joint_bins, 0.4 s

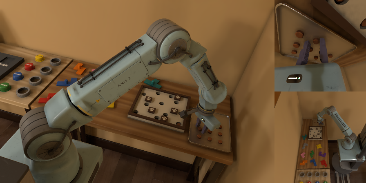R joints 46 54 -4 88 -5 44 -19, 443 -435 23, 1 1 -100, 72 69 1, 28. Torso joints 524. Base. Camera -249 -307 726, 74 16 -65, 28 -96 7

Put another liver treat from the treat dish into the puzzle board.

128 129 128 127 128 128 128 46 128 128 128 128
